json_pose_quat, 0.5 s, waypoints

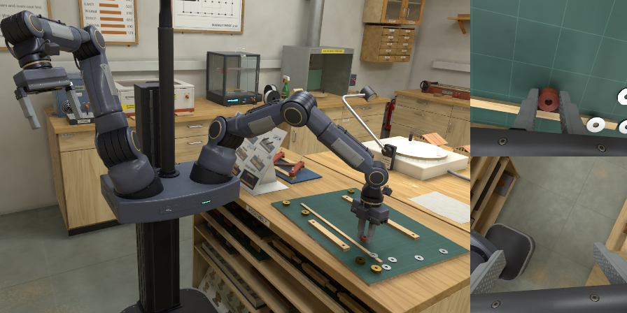R 256 -390 440, 35 20 -91, 50 -86 0, 110. L 548 458 36, 1 -1 -100, 100 1 1, 25. Base. Camera 1236 -487 675, -80 50 -33, 51 86 4
{"right": {"position": [0.256, -0.390, 0.440], "rotation": [0.054, -0.944, -0.256, -0.200], "gripper": 0.110}, "left": {"position": [0.548, 0.458, 0.036], "rotation": [0.005, 0.702, 0.712, 0.001], "gripper": 0.025}, "base": [0.000, 0.000, 0.000]}

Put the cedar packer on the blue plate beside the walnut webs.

{"right": {"position": [0.255, -0.390, 0.440]}, "left": {"position": [0.453, 0.483, 0.081], "rotation": [0.005, 0.616, 0.788, 0.001], "gripper": 0.013}}
